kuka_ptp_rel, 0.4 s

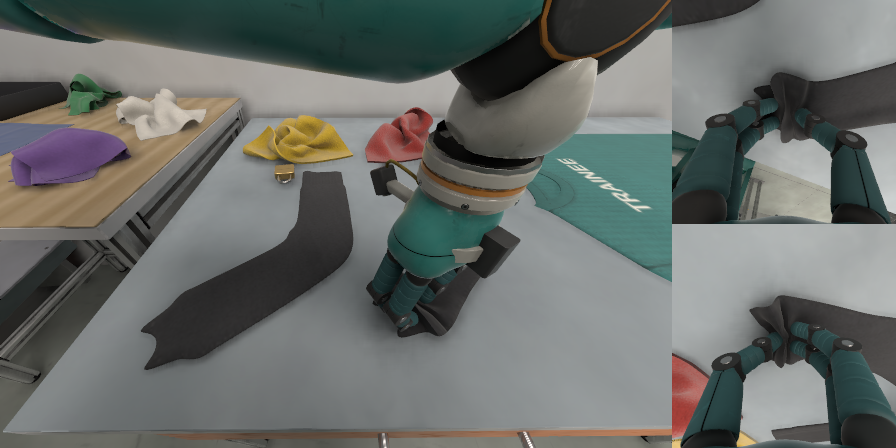R joints 70 50 -68 72 81 -78 -137, 541 -264 175, 0 1 -100, -99 14 0, 7, tips 0 -10 145, 12 15 147, -12 14 147. L joints 81 13 -82 96 -108 83 36, 308 -95 174, 0 -1 -100, 44 -90 1, 17, tips 0 21 146, 12 -15 147, -12 -12 147. Torso joints 486. Base. Head -3 43. Camera 190 -4 403, 73 -4 -68, -5 -100 0

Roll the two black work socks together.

R: PTP_REL {A1 0.06, A2 -0.01, A3 0.02, A4 -0.04, A5 0.03, A6 -0.06, A7 -0.02}
R: GRIP(0.0)
R: SET_thumb({thumb_x 0.0, thumb_y 5.8, thumb_z 0.3})
R: SET_index({index_x 0.0, index_y -5.3, index_z -0.6})
R: SET_middle({middle_x 0.0, middle_y -0.4, middle_z 0.4})
L: PTP_REL {A1 0.01, A2 0.08, A3 0.01, A4 0.16, A5 0.00, A6 0.04, A7 0.08}
L: GRIP(9.6)
L: SET_index({index_x 0.0, index_y 5.9, index_z 0.0})
L: SET_middle({middle_x 0.0, middle_y 8.4, middle_z -0.1})
